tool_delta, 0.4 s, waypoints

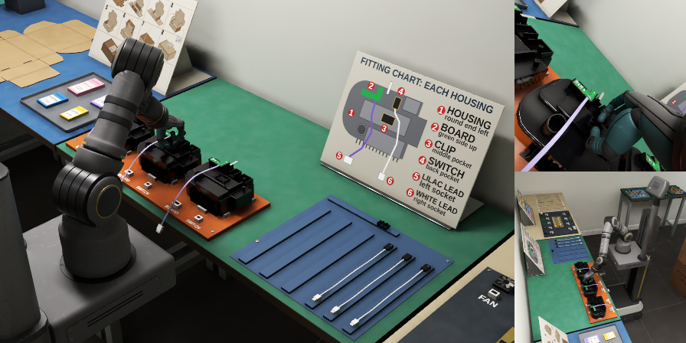R -225 1006 1658, 0 100 0, 71 0 70, 6, tips 15 25 91, 15 49 92, 6 38 53. Base. Camera 1079, -1 55 84, 100 1 0

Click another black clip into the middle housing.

R500500501500500500505t500497500i500504500m500500500 B500500500
